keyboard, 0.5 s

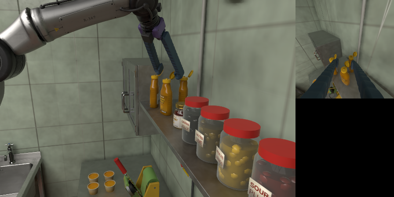R 96 119 954, 29 61 74, 86 16 -47, 72. Camera 1945, 0 25 97, 100 0 0

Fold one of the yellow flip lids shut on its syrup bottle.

> d8 f17 w23
